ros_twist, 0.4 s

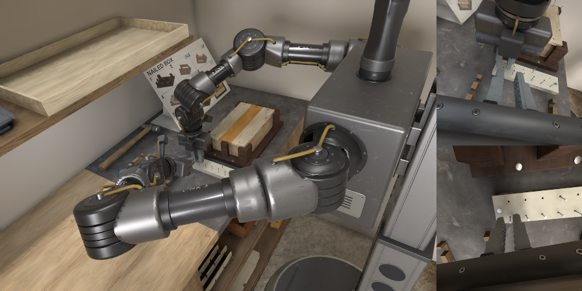R 561 28 848, 1 -5 -100, -99 -16 0, 14. L 540 106 914, 14 -86 -49, -99 -16 0, 18. Base. Camera -36 672 1589, 48 -62 -62, -83 -56 -9

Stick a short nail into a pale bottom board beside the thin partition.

right_twist: {linear: {x: 0.001, y: 0.000, z: -0.004}, angular: {x: 0.00, y: 0.00, z: 0.00}}
right_gripper: {position: 0.014}
left_twist: {linear: {x: 0.000, y: 0.000, z: 0.000}, angular: {x: 0.00, y: 0.00, z: 0.00}}
left_gripper: {position: 0.018}
cmd_vel: {linear: {x: 0.000, y: 0.000}, angular: {z: 0.000}}
